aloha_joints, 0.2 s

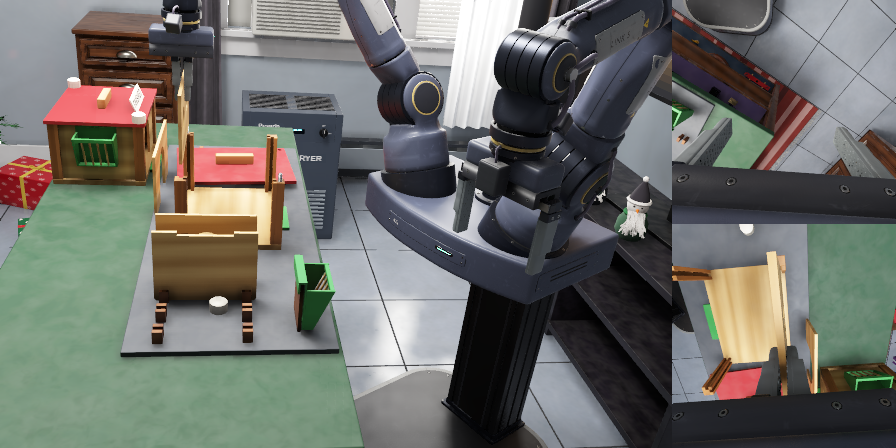R joints 8 25 4 70 -22 83 116, 515 -341 281, 0 0 -100, 87 -49 0, 6. L joints 5 9 -4 92 -20 77 -4, 419 343 274, 0 0 -100, 0 100 0, 110. Torso joints 528. Base. Camera 1052 793 660, -57 -69 -45, -80 60 8
[0.084, 0.163, -0.066, 1.604, -0.345, 1.335, -0.075, 1.00, 0.147, 0.439, 0.070, 1.219, -0.380, 1.457, 2.030, 0.05, 0.528, 0.000, 0.000, 0.000]

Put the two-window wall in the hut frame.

[0.084, 0.163, -0.066, 1.604, -0.345, 1.335, -0.075, 1.00, 0.155, 0.449, 0.063, 1.263, -0.380, 1.403, 2.041, 0.00, 0.528, 0.000, 0.000, 0.000]
